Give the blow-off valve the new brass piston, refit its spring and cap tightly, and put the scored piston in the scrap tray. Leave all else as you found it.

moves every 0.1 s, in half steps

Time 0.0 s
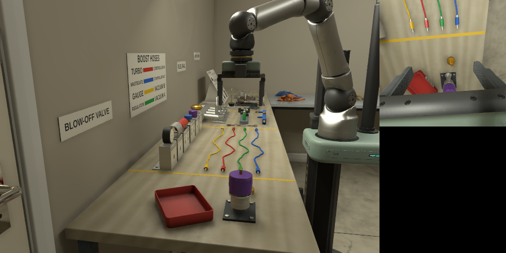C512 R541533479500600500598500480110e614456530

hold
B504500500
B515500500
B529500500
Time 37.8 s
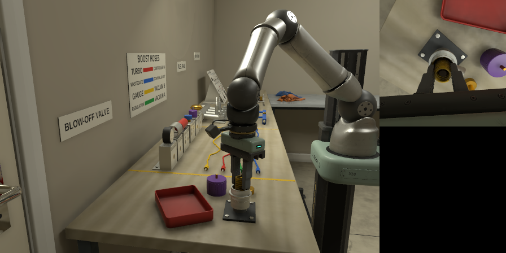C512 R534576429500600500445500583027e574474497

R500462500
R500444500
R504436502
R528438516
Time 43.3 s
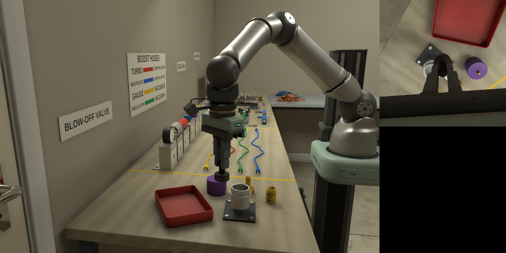C512 R519564429500600500445500583014e571477498

R400530509
R406538508
R427544507
R451544504
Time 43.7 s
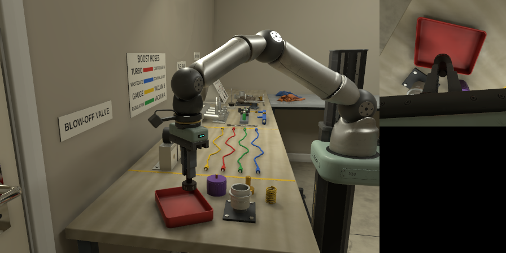C512 R499572431500600500445500583014e562491493

R476528501
hold
hold
hold
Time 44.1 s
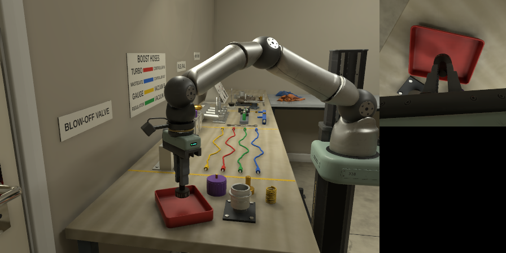C512 R496575431500600500445500583014e560494492

R500526502e489516505
R500550500
R500550500
R502532500
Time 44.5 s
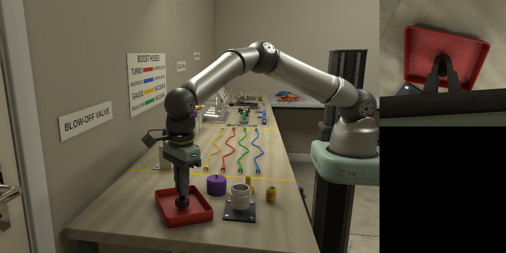C512 R496583431500600500445500583014e558498492

R502516500
R500506500
hold
hold
R500502500500500500526
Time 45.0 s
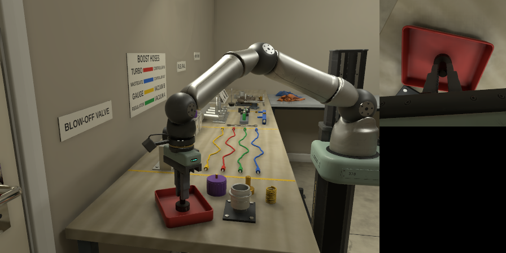C512 R496585432500600500445500583014e557498492

hold
hold
hold
R500486500
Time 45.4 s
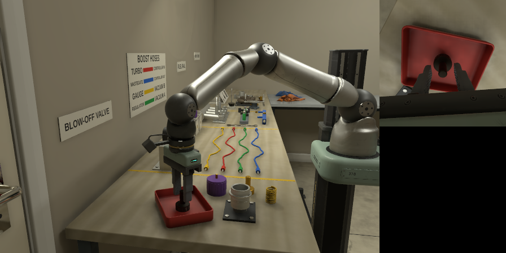C512 R496585432500600500445500583040e557498492

R500462500
R519450510
R553454527
R581466543
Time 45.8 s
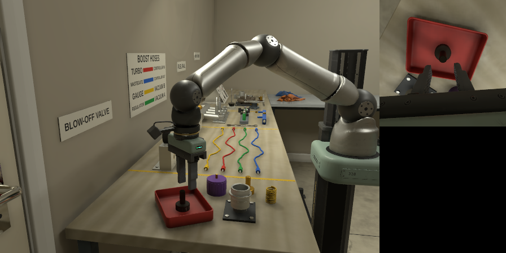C512 R501576434499600500445500583040e562490496

R595480548
R596494551
R599500549
R599504549e555446543
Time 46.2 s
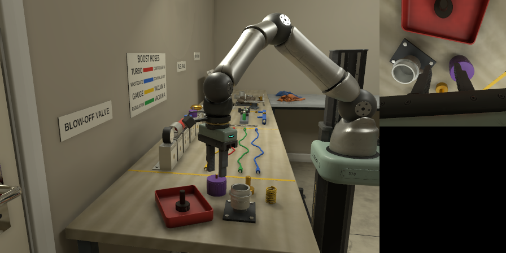C512 R522574445499600500445500583040e574474507

R596508551
R587514547
R572518535500500498500
R547516524
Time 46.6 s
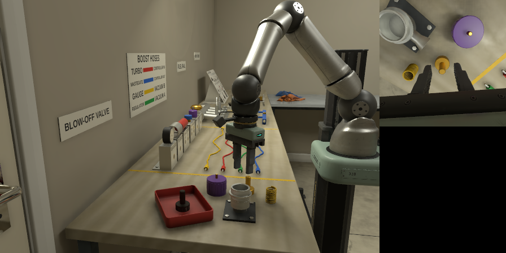C512 R541577455499600500445500584040e585464514

R521508511
hold
hold
hold
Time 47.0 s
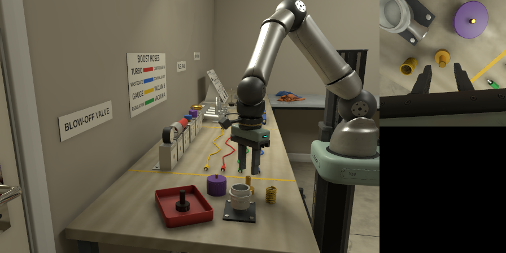C512 R544578456500600500445500584040e586463514

hold
R500520498
R500538498
R500540500
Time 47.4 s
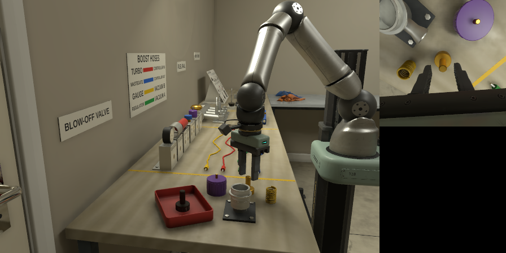C512 R544583456500600500445500583040e584465513

R500530500
R500516500
hold
hold
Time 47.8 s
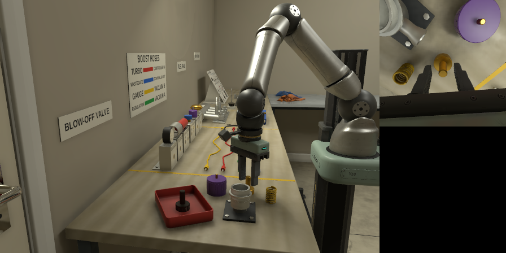C512 R544586456500600500445500583040e581467512

R500500500500500500468
hold
hold
hold
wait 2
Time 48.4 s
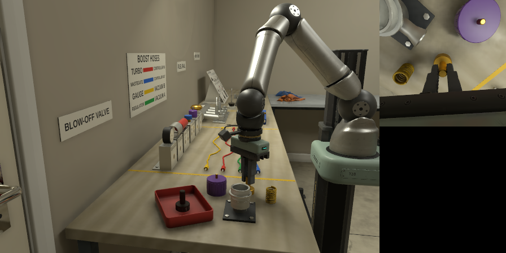C512 R544586456500600500445500583014e581467512

R500480500
R500458498
R496434487
R488422470
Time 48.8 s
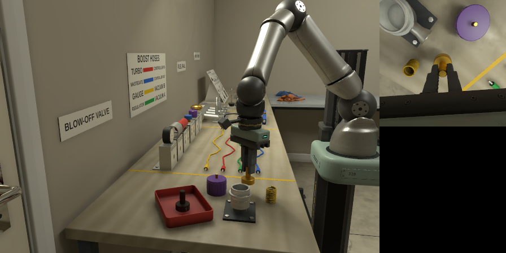C512 R543575454500600500445500584014e585464513

R479428447
R473444428
R468464417
R469478415
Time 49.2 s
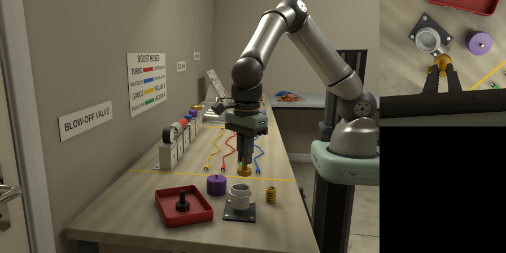C512 R537564438500600500445500583014e584465507

R473496428
R479508445
R490508470
R497504492
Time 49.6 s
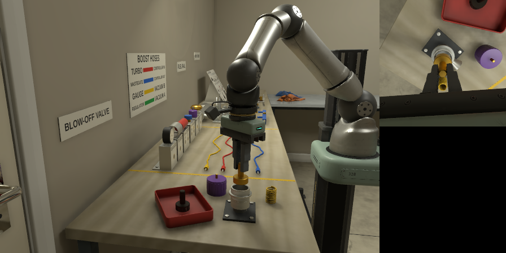C512 R534565428500600500445500583014e577470498

hold
hold
R500516500
R500532500e484516500
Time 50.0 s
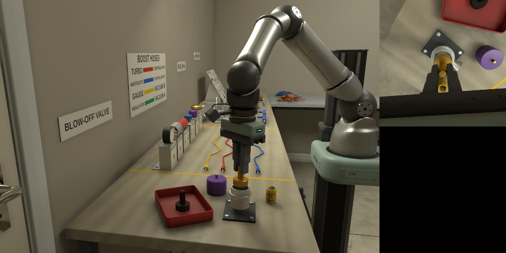C512 R534568428500600500445500584014e577471498

R500540500
R500538500
R500542500
R500546500
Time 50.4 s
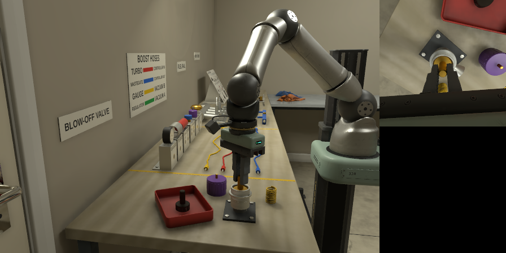C512 R533575428500600500445500583014e574474498

R500534500
hold
R500508500
R500500500
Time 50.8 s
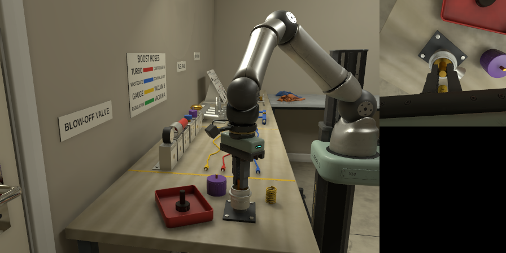C512 R533576428500600500445500584014e573475497

hold
R500498500
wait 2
R500500500500500500526
hold
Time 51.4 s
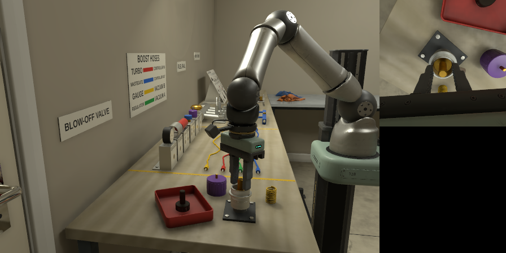C512 R533576428500600500445500584040e573474497

hold
hold
R500486500
R500464500
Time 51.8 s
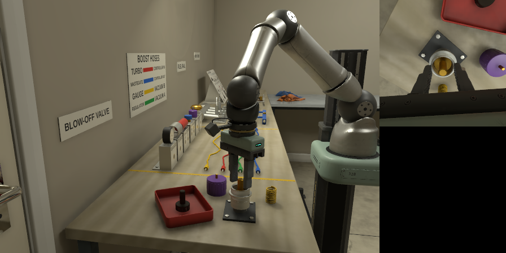C512 R533574428500600500445500583040e574474498

R515452508
R538454521
R560472532500500500514
R570496539
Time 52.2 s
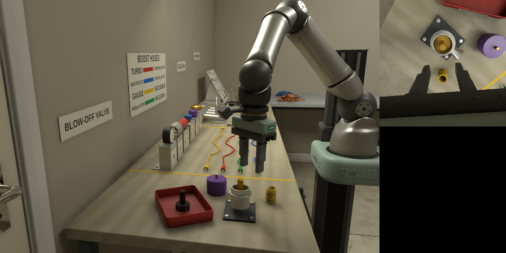C512 R543566433499600500445500584054e582466502

R572520537
R568538537
R553546529500500498500
R532546516
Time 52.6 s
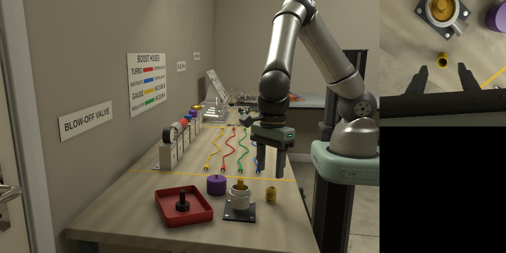C512 R556574441500600500445500584054e589461505

R515534506
R506516503
hold
hold
hold
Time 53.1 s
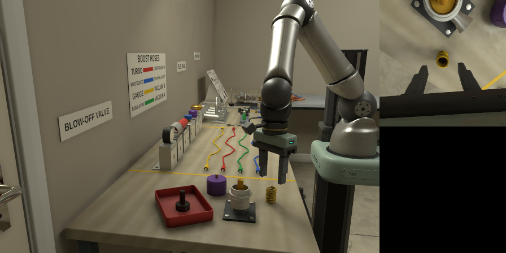C512 R557578441500600500445500584054e588461504

R498528500
R498556498
R500560498e462528485
R502546500e471524488
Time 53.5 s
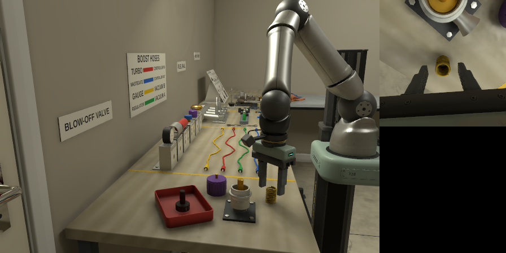C512 R557587441500600500445500583054e582466501

R500526502
hold
hold
R500500500500500500463
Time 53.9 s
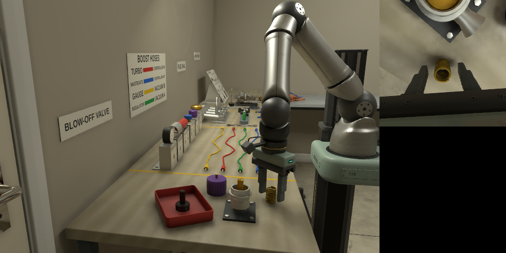C512 R557590441500600500445500584054e580467501

hold
hold
hold
hold
hold
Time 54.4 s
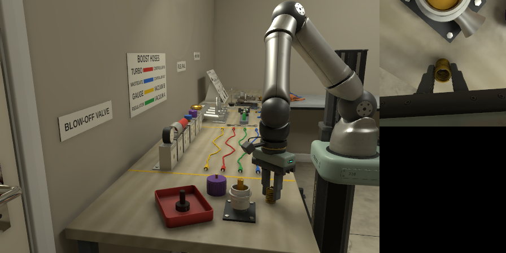C512 R557590441500600500445500584027e580467500

R500480500
R498456498
R496432498
R489418495
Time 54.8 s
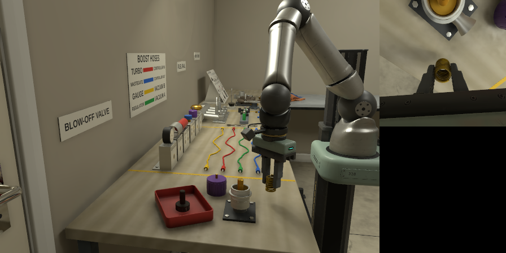C512 R556579440500600500445500584027e585464503

R479414489
R466418482
R453430474
R440444468
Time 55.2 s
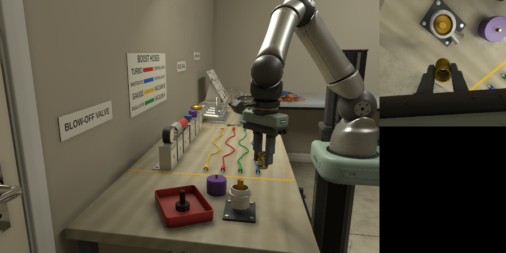C512 R548562436500600500445500583027e589460505

R430468463
R428492463
R445518471
R466532484
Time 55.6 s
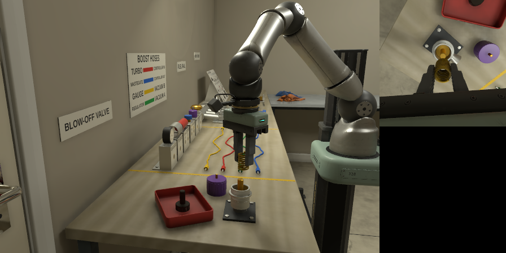C512 R535562429501600500445500584027e580468500

R485524494
R496508498
hold
hold
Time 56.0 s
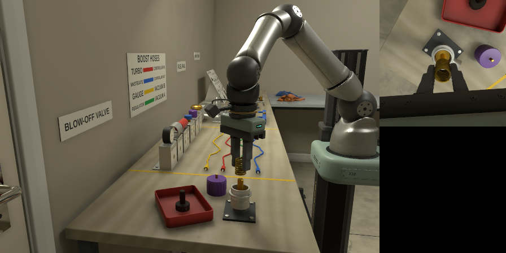C512 R534564428500600500445500583027e578470499

R500518500
R500536500
R500546500
R502546500
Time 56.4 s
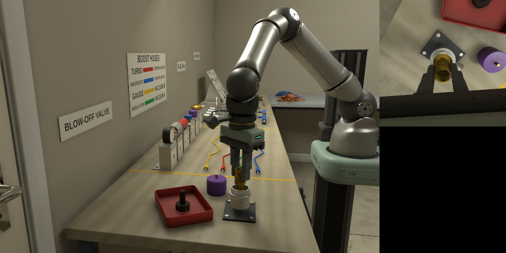C512 R534572428500600500445500583027e575472498

R502536500e484516500
R500524500
R500512500
R500504500
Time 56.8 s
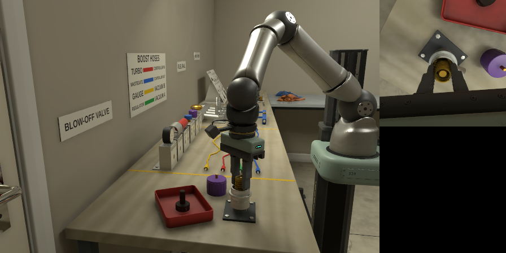C512 R534576428500600500445500583027e573475498

hold
hold
R500502500500500500527
hold
hold
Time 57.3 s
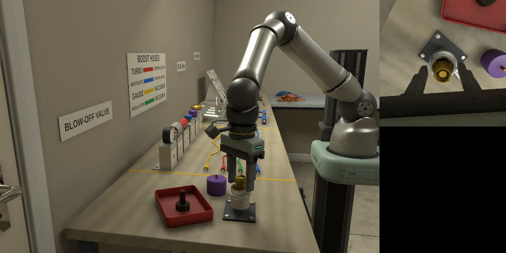C512 R534577428500600500445500584054e573475498

hold
R500482500
R500452500
R492434517
